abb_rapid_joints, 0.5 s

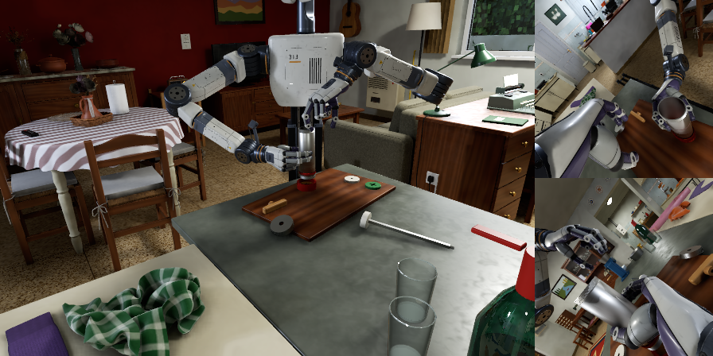R joints 62 49 -111 111 77 33 69, 429 -3 142, -17 99 0, 99 17 0, 46, tips 15 16 124, 24 78 125, 7 78 125, -10 43 56, -22 42 51. L joints 72 34 -60 104 84 -75 -6, 520 41 257, 0 0 -100, -34 94 0, 56, tips 15 -11 125, 24 -82 125, 6 -82 126, -10 -40 66, -21 -40 59. Torso joints 717. Base. Camera 1582 -23 519, -92 -9 -37, -8 100 -4
T_ROB_R: MoveAbsJ [61.7,49.2,-111.3,110.5,77.0,32.5,69.4], vmax, fine, tool0;
T_ROB_R: g_MoveTo 46.3;
T_ROB_R: Set_thumb [15.1,16.2,124.3];
T_ROB_R: Set_index [23.7,77.5,125.3];
T_ROB_R: Set_middle [6.9,77.6,125.4];
T_ROB_R: Set_ring [-10.3,42.7,55.7];
T_ROB_R: Set_little [-22.0,41.7,50.5];
T_ROB_L: MoveAbsJ [71.8,34.4,-60.0,104.1,83.6,-75.1,-6.4], vmax, fine, tool0;
T_ROB_L: g_MoveTo 56.0;
T_ROB_L: Set_thumb [14.9,-11.1,124.5];
T_ROB_L: Set_index [23.8,-82.0,125.5];
T_ROB_L: Set_middle [6.3,-82.2,125.6];
T_ROB_L: Set_ring [-9.8,-40.1,65.8];
T_ROB_L: Set_little [-21.1,-39.6,59.5];
Set_torso [716.7];
Set_base [0.0,0.0,0.0];

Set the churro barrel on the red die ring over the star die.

T_ROB_R: MoveAbsJ [61.3,48.9,-111.6,109.7,76.3,33.1,69.8], vmax, fine, tool0;
T_ROB_R: g_MoveTo 31.5;
T_ROB_R: Set_thumb [19.0,52.3,113.3];
T_ROB_R: Set_index [21.7,58.4,121.4];
T_ROB_R: Set_middle [6.3,59.5,119.6];
T_ROB_R: Set_ring [-10.5,43.0,55.3];
T_ROB_R: Set_little [-21.3,40.9,51.1];
T_ROB_L: g_MoveTo 56.3;
T_ROB_L: Set_thumb [15.2,-10.5,124.5];
T_ROB_L: Set_index [23.8,-82.2,125.5];
T_ROB_L: Set_middle [6.3,-82.4,125.6];
T_ROB_L: Set_ring [-9.9,-40.5,65.7];
T_ROB_L: Set_little [-21.7,-39.7,59.0];
Set_base [0.1,-0.1,0.0];
